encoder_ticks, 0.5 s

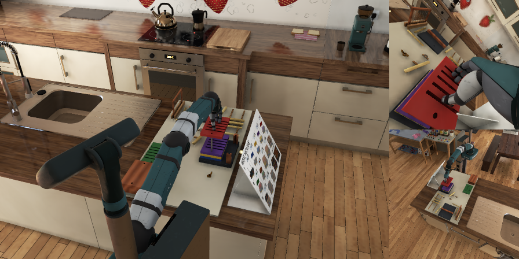R joints 85 59 39 44 -5, 147 -777 199, -5 -1 -100, 16 -99 0, 54, tips 13 11 125, 21 86 126, 4 74 124. Torso joints 706. Base. Camera -457 540 1227, 39 -71 -59, -88 -47 -2
3010,2724,2489,2554,1997,54,13,11,125,21,86,126,4,74,124,706,0,0,2048

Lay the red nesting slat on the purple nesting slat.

3010,2720,2499,2548,1997,39,17,31,122,20,70,124,4,75,124,665,0,0,2048
